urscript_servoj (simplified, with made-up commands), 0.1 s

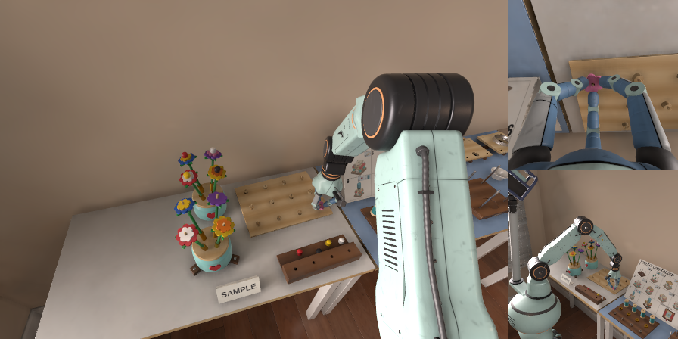R joints 20 40 98 5 34 -81, 473 -182 839, 1 0 -100, 54 84 0, 20, tips 0 -17 146, 16 9 147, -16 9 147. Torso joints 281. Base. Head -16 46. Camera 50 187 1532, 67 -19 -72, -28 -96 0
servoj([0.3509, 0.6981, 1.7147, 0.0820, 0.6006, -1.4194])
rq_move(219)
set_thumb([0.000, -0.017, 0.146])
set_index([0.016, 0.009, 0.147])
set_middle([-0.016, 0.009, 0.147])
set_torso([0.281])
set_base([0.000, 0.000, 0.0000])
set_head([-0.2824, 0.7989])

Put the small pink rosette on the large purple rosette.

servoj([0.3259, 0.6338, 1.7299, 0.0689, 0.6571, -1.3818])
rq_move(246)
set_thumb([0.000, -0.011, 0.143])
set_index([0.005, 0.003, 0.142])
set_middle([-0.005, 0.003, 0.142])
set_head([-0.2815, 0.7973])
